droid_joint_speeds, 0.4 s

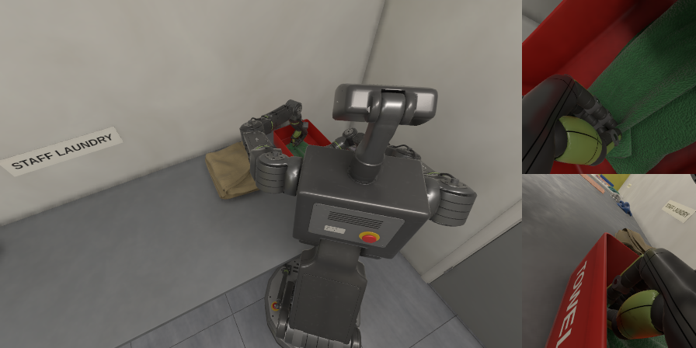R joints 60 0 -83 39 131 -79 -105, 414 102 36, -28 34 -90, -55 71 44, 0, tips 15 39 125, 22 52 126, 3 50 126, -13 47 122, -27 48 109. L joints 66 30 -75 58 76 -70 -24, 569 231 37, -27 33 -90, -59 69 43, 0, tips 18 -46 122, 17 -60 127, 3 -51 124, -13 -48 122, -27 -50 109. Torso joints 463. Base. Camera -408 115 973, 61 19 -77, 25 -97 -4

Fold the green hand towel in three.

[-0.03, -0.03, 0.01, -0.03, 0.01, 0.00, 0.00, 1.00, 0.000, 0.000, 0.000, 0.000, 0.000, 0.000, 0.000, 0.000, 0.000, 0.000, 0.000, 0.000, 0.000, 0.000, 0.000, -0.01, 0.01, -0.01, -0.01, 0.00, -0.02, -0.01, 1.00, 0.000, 0.000, 0.000, 0.000, 0.000, 0.000, 0.000, 0.000, 0.000, 0.000, 0.000, 0.000, 0.000, 0.000, 0.000, 0.000, 0.000, 0.000, 0.000]
